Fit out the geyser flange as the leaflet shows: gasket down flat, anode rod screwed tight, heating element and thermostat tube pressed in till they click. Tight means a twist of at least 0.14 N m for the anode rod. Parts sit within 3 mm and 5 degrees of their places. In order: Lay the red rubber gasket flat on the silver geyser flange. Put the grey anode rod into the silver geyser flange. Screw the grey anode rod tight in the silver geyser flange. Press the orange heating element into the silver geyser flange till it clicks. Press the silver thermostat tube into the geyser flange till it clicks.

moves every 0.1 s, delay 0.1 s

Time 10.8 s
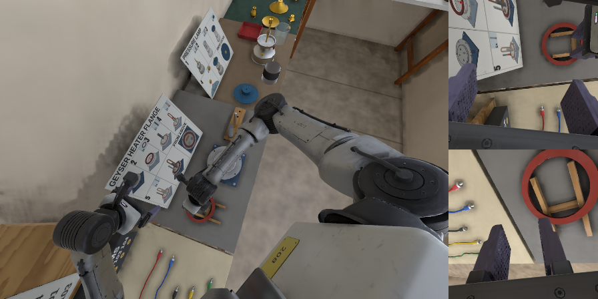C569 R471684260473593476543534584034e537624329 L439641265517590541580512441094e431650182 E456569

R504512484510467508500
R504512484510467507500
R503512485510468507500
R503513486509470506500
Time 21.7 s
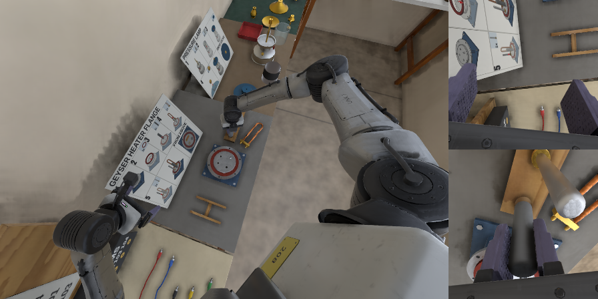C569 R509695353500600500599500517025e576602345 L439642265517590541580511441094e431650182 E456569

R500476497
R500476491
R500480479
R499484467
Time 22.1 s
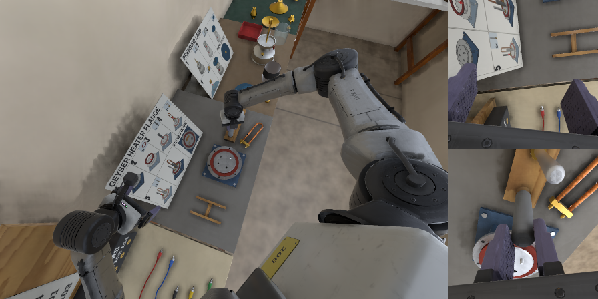C569 R509685351500600500599500517024e580597345 L439642265517590541580512441094e431650182 E456569

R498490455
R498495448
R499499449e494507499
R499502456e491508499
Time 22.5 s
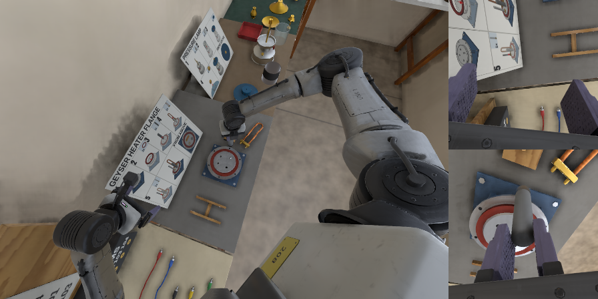C569 R508681331500600500599500517024e580599345 L439642265517590541580511441094e431650182 E456569

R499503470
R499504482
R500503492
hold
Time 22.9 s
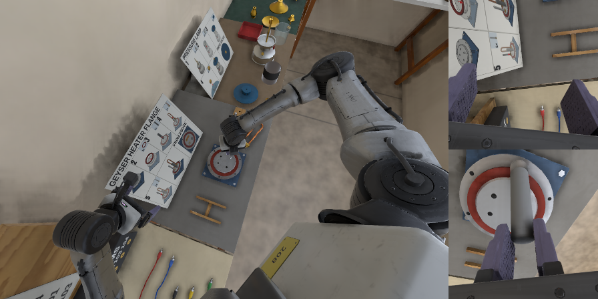C569 R508682320500600500599500517024e577601344 L439641265517590541580512441094e431650182 E456569

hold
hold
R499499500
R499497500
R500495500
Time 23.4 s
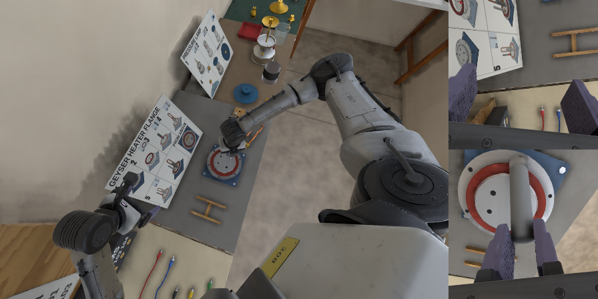C569 R508682319500600500599500517024e577601344 L439641265517590541580511441094e431650182 E456569

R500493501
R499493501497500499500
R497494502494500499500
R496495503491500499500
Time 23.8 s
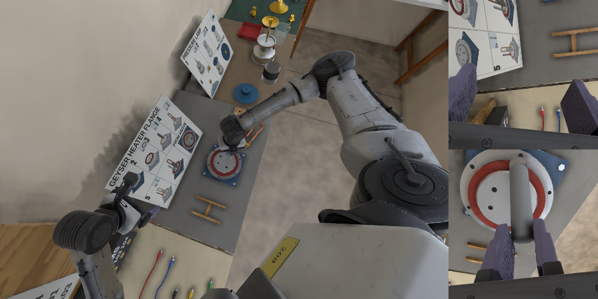C569 R507679320501600495599500517024e578600345 L439641265517590541580512441094e431650182 E456569

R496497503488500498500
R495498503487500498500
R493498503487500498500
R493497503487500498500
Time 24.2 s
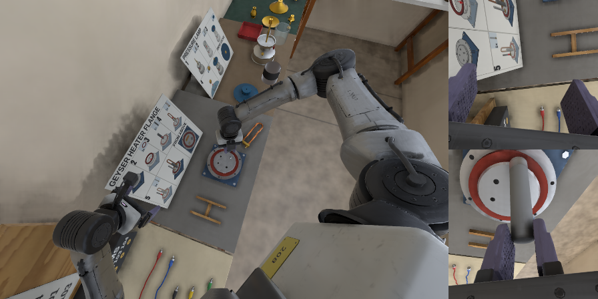C569 R505679321504597477599500517024e576599345 L439641265517590541580512441094e431650182 E456569

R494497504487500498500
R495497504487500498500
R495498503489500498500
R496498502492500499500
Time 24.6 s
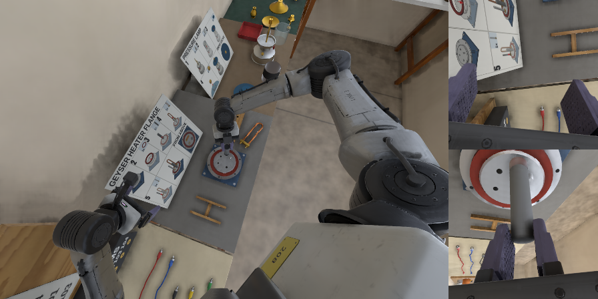C569 R503677322506591459599501517024e573600345 L439641265517590541580512441094e431650182 E456569

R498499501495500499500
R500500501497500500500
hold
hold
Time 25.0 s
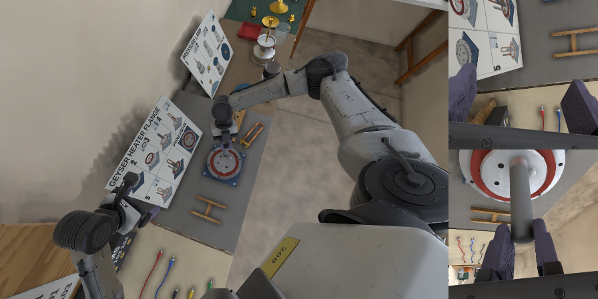C569 R502677323507588454599501517024e573601345 L439641265517590541580512441094e431650182 E456569

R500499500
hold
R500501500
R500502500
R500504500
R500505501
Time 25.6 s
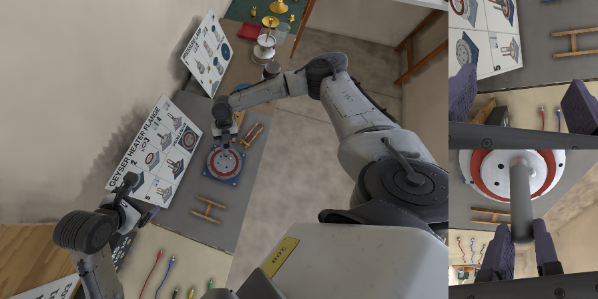C569 R502678323507589454599501517024e573602345 L439641265517590541580511441094e431650182 E456569

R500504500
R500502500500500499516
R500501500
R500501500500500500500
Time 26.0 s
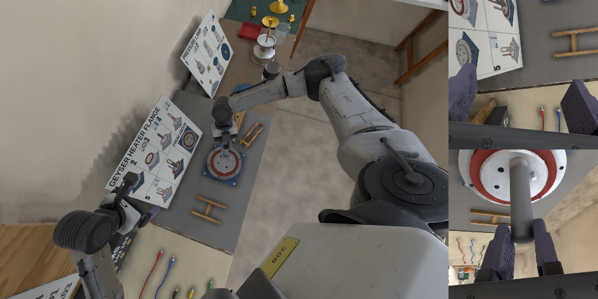C569 R502679323507588454599501517024e572602345 L439641265517590541580512441094e431650182 E456569

hold
hold
hold
R500500500501500500500
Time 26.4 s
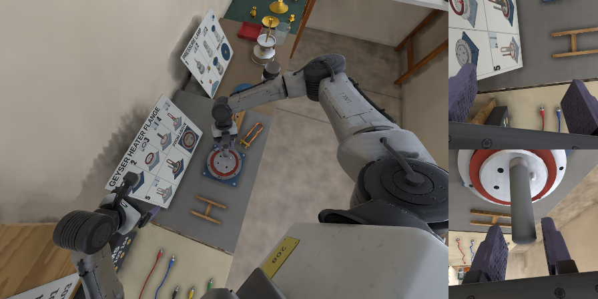C569 R502680323507588454599501517040e572602345 L439641265517590541580511441094e431650182 E456569

R500502500504500500500
R500505500508500501500
R500509500514500502500e499495502
R501512500520500503500e500497501
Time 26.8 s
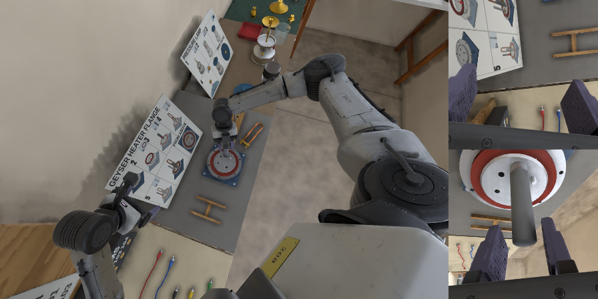C569 R502681323506592462599500517040e572601345 L439641265517590541580512441094e431650182 E456569

R500513500523500504500e500501500
R500513500522500504500
R500509500517500503500
R500505500511500502500
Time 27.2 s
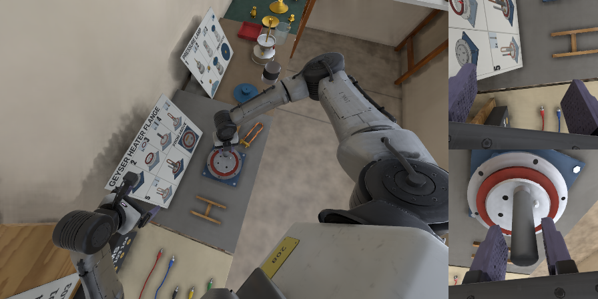C569 R502683321501600493599500517040e572600343 L439638264517590541580511441094e430647181 E456569

R500502500506500501500
R500501500
hold
hold
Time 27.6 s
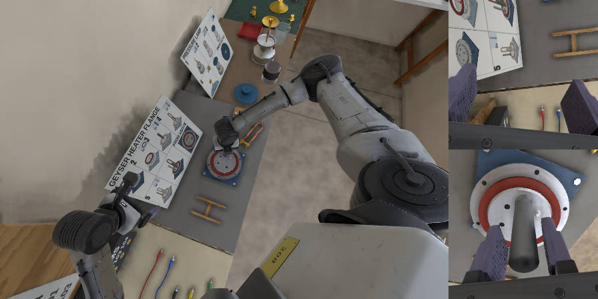C569 R502684321500600500599500516040e571600343 L439638264517590541580512441094e430647181 E456569

R500501501500500500460
R501501502
R501501502
hold
hold
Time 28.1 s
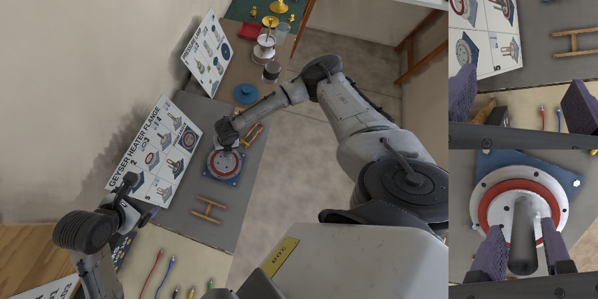C569 R503685322500600501599500516030e572600342 L439638264517590541580511441094e430647181 E456569

hold
hold
hold
R500498500
R500495500
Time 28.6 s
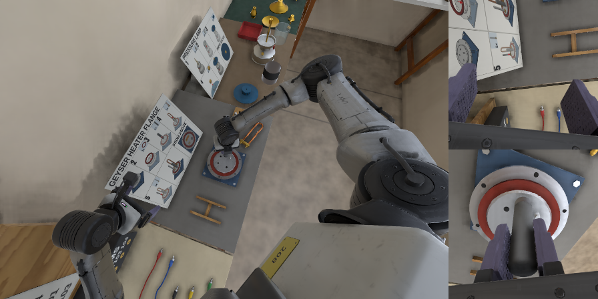C569 R503684322500600500599500516024e572600342 L439638264517590541580511441094e430647181 E456569

R500492500
R501490499
R504490497
R507492495
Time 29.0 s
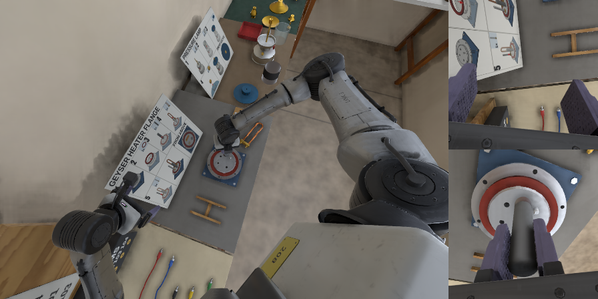C569 R503681321500600501599500516024e573598343 L439638264517590541580512441094e430647181 E456569

R510495493
R511498492
R509499493
R505500496
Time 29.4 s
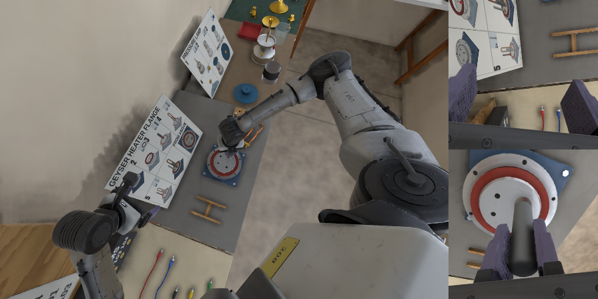C569 R507679318500600501599500516024e577598343 L439638264517590541580511441094e430647181 E456569

R502500498
hold
hold
hold
R500500500
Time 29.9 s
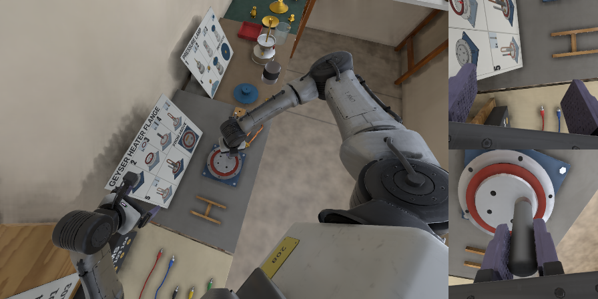C569 R508680317500600500599500516024e577598343 L439638264517590541580511441094e430647181 E456569

R500502500
R500504500
R500505500
R500505500
R500505500
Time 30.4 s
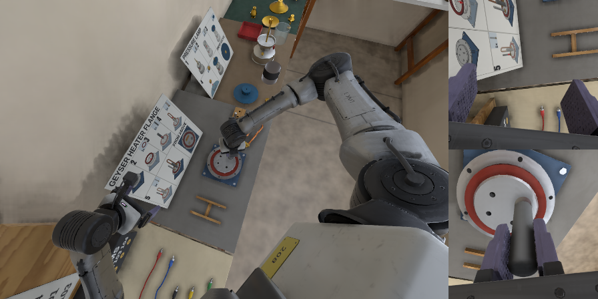C569 R508681317500600500599500516024e577599342 L439638264517590541580512441094e430647181 E456569

R500505501
R500500500
hold
hold
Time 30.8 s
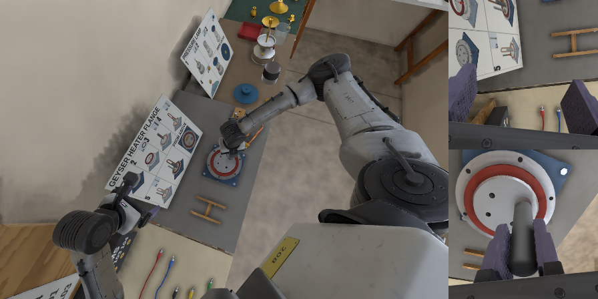C569 R508682317500600500599500517024e577599342 L439638264517590541580511441094e430647181 E456569

hold
hold
hold
R500501500500507500500
R500502500500517500500
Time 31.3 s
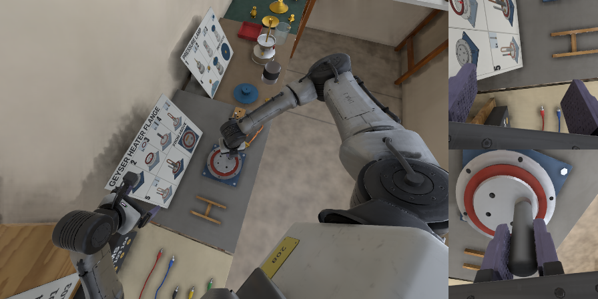C569 R508682317500600500599500513024e577599342 L439638264517590541580512441094e430647181 E456569

R500502500500532500500
R500502499500546500500
R500501499500552500500
R500501499499553500500
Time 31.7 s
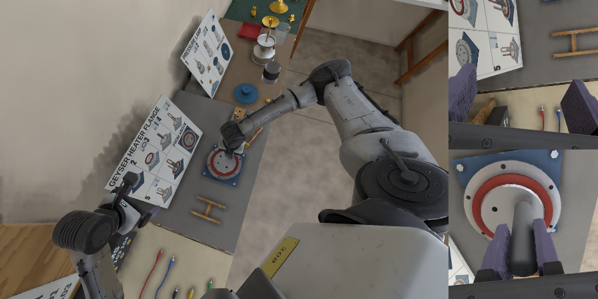C569 R508682317500600501588500453024e579603340 L439638264517590541580511441094e430647181 E456569

R501501500499553500500e506508495
R500501499499553500500
R500501499500553500500
R500501499500553500500
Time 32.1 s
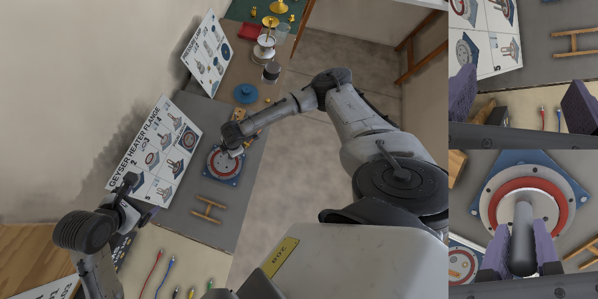C569 R508686319500600501529501404024e581611340 L439641265517590541580512441094e431650182 E456569

R500502499499553500500
R500502499499553500500e504509495
R501501498499553500500
R501501498500553500500
